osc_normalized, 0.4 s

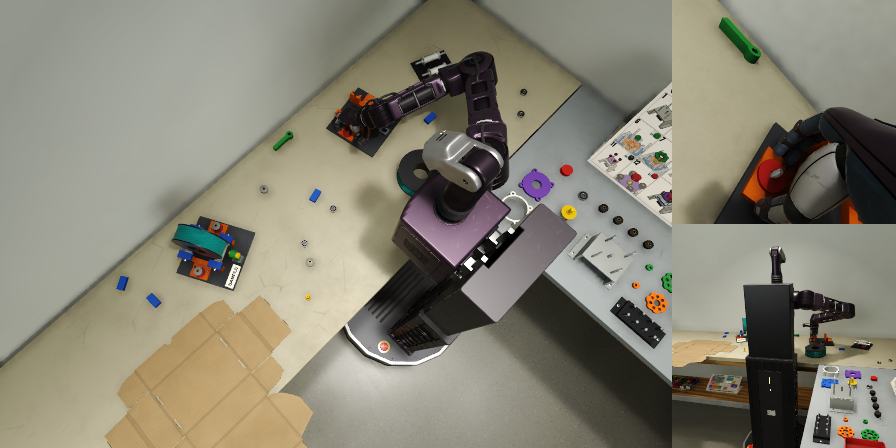R 471 -146 26, 0 1 -100, 98 18 1, 41, tips 12 12 105, 20 65 106, 5 65 105, -9 34 52, -18 33 47. Base. Camera -6 358 1305, 21 -20 -96, -70 -71 -1

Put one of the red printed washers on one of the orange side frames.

[0.000, 0.002, 0.161, 0.000, 0.000, 0.000, 0.03, 0.000, 0.000, 0.000, 0.000, 0.000, 0.000, 0.006, -0.002, -0.001, 0.002, -0.003, 0.008, -0.004, 0.000, 0.012, 0.000, 0.000, 0.000]
